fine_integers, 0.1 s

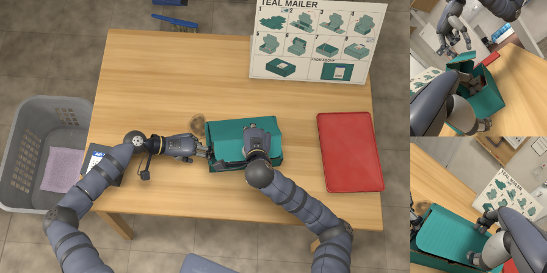R 547 -85 919, 22 0 -97, 97 0 22, 43, tips 15 17 124, 24 76 125, 6 74 124, -10 40 66, -22 39 60. L 538 65 809, 4 -50 -86, -7 86 -51, 57, tips 15 -12 124, 24 -83 125, 6 -84 126, -10 -40 66, -22 -39 60. Base. Camera 55 11 2124, 39 3 -92, 5 -100 -1
54727,-8514,91911,21069,20998,2387,4290,1472,1730,12416,2387,7623,12546,588,7416,12413,-999,3999,6615,-2164,3929,5961,53776,6475,80878,-1255,30064,-8155,5654,1512,-1192,12436,2357,-8320,12522,618,-8372,12556,-1034,-3978,6582,-2156,-3893,5969,0,0,0

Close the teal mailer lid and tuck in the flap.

54908,-8545,91537,21105,21042,2311,4874,1453,1669,12431,2377,7676,12543,682,8637,12727,-1005,4001,6630,-2121,3851,5968,53759,6577,80575,-1237,30127,-8046,5285,1544,-1279,12402,2356,-8020,12522,618,-7871,12556,-1041,-3978,6579,-2131,-3893,5983,-20,0,2
